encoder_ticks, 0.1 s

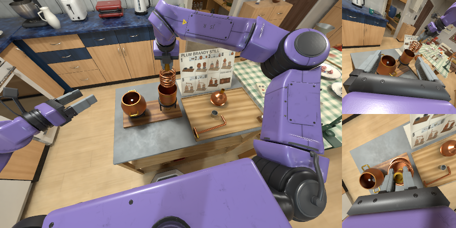R joints 120 28 76 88 63 102 39, 585 -109 1120, 36 -9 -93, -23 -97 0, 24. L joints 138 111 49 139 101 33 -19, 463 230 1129, 69 -69 -19, -65 -72 24, 94. Torso joints 747. Base. Camera 118 -15 1448, 52 -13 -84, -23 -97 0
3410,2370,2917,3052,2769,3213,2492,24,3616,3308,2607,3627,3195,2420,1828,94,747,0,0,2048

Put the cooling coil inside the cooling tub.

3387,2367,2914,3058,2758,3189,2516,0,3616,3309,2607,3627,3196,2420,1827,94,747,0,0,2048
